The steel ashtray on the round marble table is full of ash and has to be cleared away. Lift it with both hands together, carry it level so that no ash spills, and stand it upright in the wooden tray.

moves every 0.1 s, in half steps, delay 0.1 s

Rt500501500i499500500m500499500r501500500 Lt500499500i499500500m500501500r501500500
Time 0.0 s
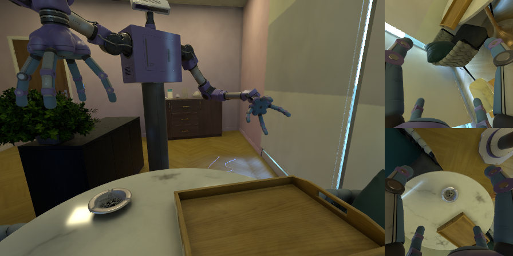C514 R414508380500600500597500525195t500390679i609500679m500609679r391500679 L605547498504540409401512501195t500610679i610500679m500390679r390500679

R500502500501504497500t500512500i488500500m500488500r512500500 L497500499t500488500i488500500m500512500r512500500
R498504501504508494500 L495500493501502502500i488500500m500512500r512500500
R496508499509516488500t500510500i489500500m500489500r511500500 L491500488503504503500t500490500i489500500m500511500r511500500
R493514498511522483500t500506499i490500499m500490499r510500499 L489500487504506505500t500494500i489500500m500511500r511500500
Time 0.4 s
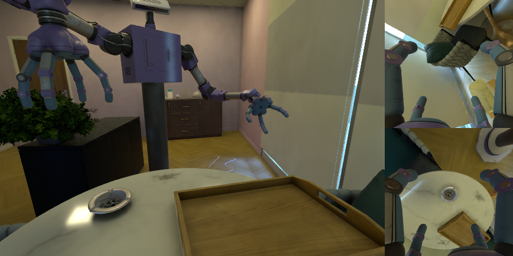C514 R414508380503600502598497521177t500402679i598500679m500598679r402500679 L604547498502541409401511502178t500599679i599500679m500401679r401500679

R492520496514524480500t500505500i489500500m500489500r511500500 L486502484505506507500t500495500i489500500m500511500r511500500
R494522496517526481500t500505500i489500500m500489500r511500500 L484500478505508507500t500495500i489500500m500511500r511500500
R497526497517528483500t500507500i488500500m500488500r512500500 L480500473507508508500t500494500i489500500m500511500r511500500
R497528497518528485500t500508500i489500500m500489500r511500500 L477500472507510508500t500492500i489500500m500511500r511500500
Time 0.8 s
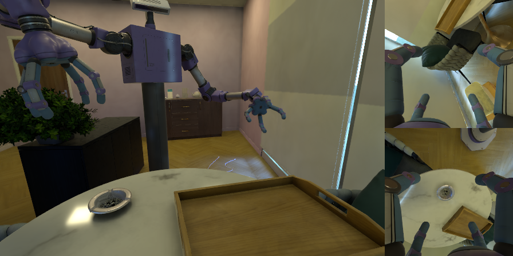C514 R413512379518598511598482501158t500408679i586500679m500586679r414500679 L601547494496544410401506508159t500592679i586500679m500414679r414500679

R497532497519528487500t500509500i489500500m500489500r511500500 L474500471508510510500t500492500i489500500m500511500r511500500
R497536499519530489500t500509500i488500500m500488500r512500500 L478502470508510510500t500491500i489500500m500511500r511500500
R499542503521530488500t500509500i488500500m500488500r512500500 L476502470508510510500t500491500i488500500m500512500r512500500
R498548505521528488500t500509500i488500500m500488500r512500500 L474500469508510510500t500491500i488500500m500512500r512500500
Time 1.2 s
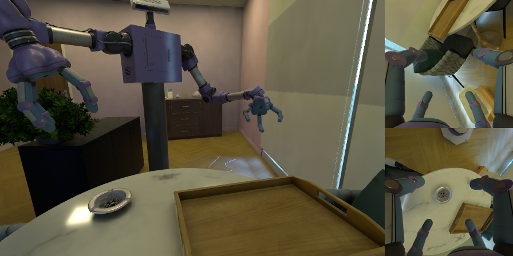C514 R413519379531593520593474476133t500419679i572500679m500572679r428500679 L595547487486548413401499515135t500582679i573500679m500427679r427500679

R500552506519528489500t500509500i490500500m500490500r510500500 L474500469510510509500t500491500i488500500m500512500r512500500
R501556508519528489500t500509500i495500500m500495500r505500500 L474500469510510509500t500491500i488500500m500512500r512500500
R500558506519530487500t500511500i496500500m500496500r504500500 L474500469510510509500t500489500i488500500m500512500r512500500
R501556504519530487500t500502500i498500500m500498500r502500500 L474500469508510510500t500488500i488500500m500512500r512500500
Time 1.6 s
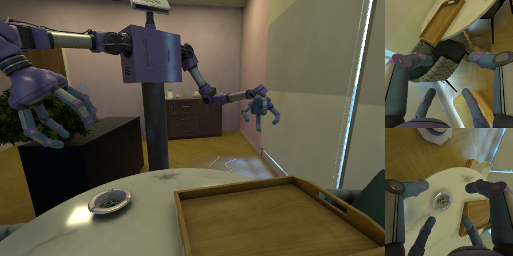C514 R413531381544586526583471452111t500431679i562500679m500562679r438500679 L589548481476552418403491522109t500570679i559500679m500441679r441500679

R504554499517530489500t500507499i487500498m500487498r513500498 L476500468508510510500t500488500i487500500m500513500r513500500
R511550494518530491500t500505500i499500500m500499500r501500500 L474502469510512509500t500487500i487500500m500513500r513500500
R514544491519532495500t500505500 L474502469510512509500t500487500i487500500m500513500r513500500
R516536490518532498500t500503501 L474502469510510509500t500487500i487500500m500513500r513500500
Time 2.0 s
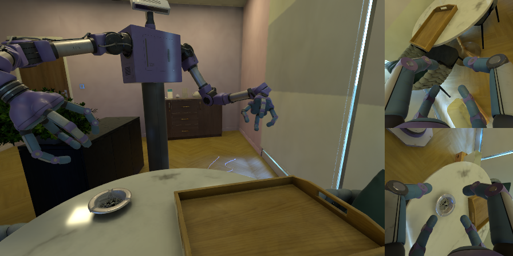C514 R415542381557578526567474431097t500438679i555500678m500555678r445500678 L583548474466555424406482529079t500554679i544500679m500456679r456500679

R514530486518532502500t500501500 L474502469510510509500t500487500i487500500m500513500r513500500
R513524484519530506500 L474502469508510510500t500487499i487500499m500513499r513500499
R513518484519530506500 L474502469508510510500t500487499i493500499m500507499r507500499
R511516483517532506500 L474504469510510509500t500487500i495500500m500505500r506500500
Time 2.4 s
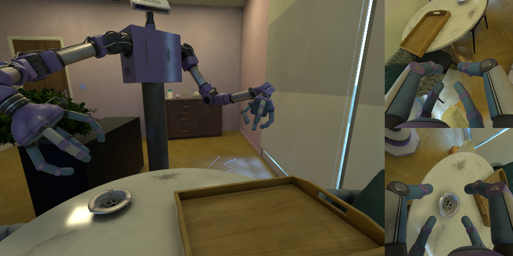C514 R418548378561576524549487414100t500440679i559500679m500559679r441500679 L577549468456557431410473535047t500538679i529500679m500471679r471500679

R511514483518532508500 L474504469509510507500t500494501i499500500m500501500r501500500
R512514485518532508500 L472506470509510507500t500495497i487500495m500513495r513500495
R512514485518532508500 L473508472510510509500t500496500i498500500m500502500r501500500
R510516486518530508500 L472510470510510509500t500492497i490500496m500510496r510500496
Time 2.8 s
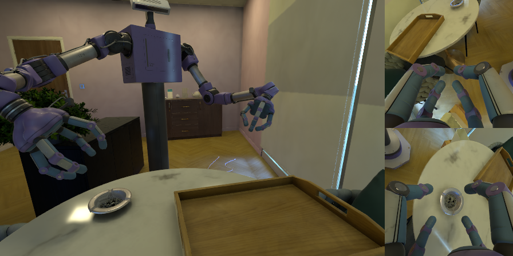C514 R421551374562576519527502404100t500440679i559500679m500559679r441500679 L571550461447558438415465539030t500528678i522500677m500478677r479500677

R510516486518530508500 L472514470510510509500t500487495i486500492m500514492r515500492
R508518486518532508500 L473516472510510509500t500500501i504500502m500496502r496500502
R508520486517532506500 L471518472510508509500i509500504m500491504
R508520486515532507500 L471522474509508507500t500507504
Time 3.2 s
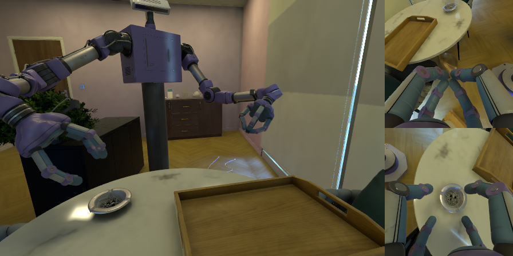C514 R423555371561577516503518402100t500440679i559500679m500559679r441500679 L564553455439558447421456543017t500520676i516500675m500483675r484500675

R509522488516532509500 L470524475509508507500
R509522488518532508500 L470524477509508507500r498500500
R509524488517532506500 L473522480509508507500
R507526489515532507500 L475520484508508505500
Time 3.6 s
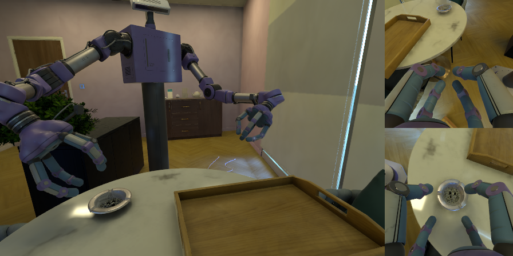C514 R424560368560579512478530407100t500440679i559500679m500559679r441500679 L557558450432557455427448544030t500525679i525500679m500475679r475500679

R507526489515532507500 L478518487508506504500
R507524489515530507500 L481514488506504504500
R507520491511526507500 L486510490506502504500
R504516494508518505500 L490508495
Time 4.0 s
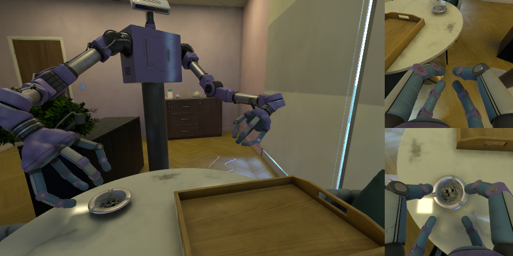C514 R426565366558581508456539419100t500440679i559500679m500559679r441500679 L552562448428557461431443545030t500525679i525500679m500475679r475500679

R501508497505510502500 L495504498502502499500
L497502499
L499500498500500500500
R500500500 L500500500
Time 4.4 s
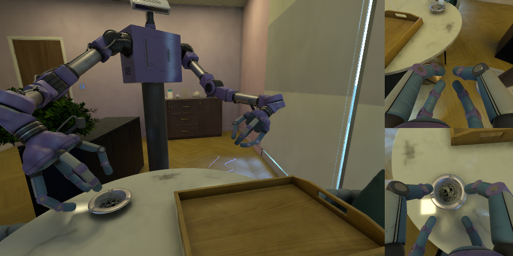C514 R426567365557582506450541423100t500440679i559500679m500559679r441500679 L551563447427557462432442544030t500525679i525500679m500475679r475500679

hold
R507508502
R518518504
R525520506
R527516505
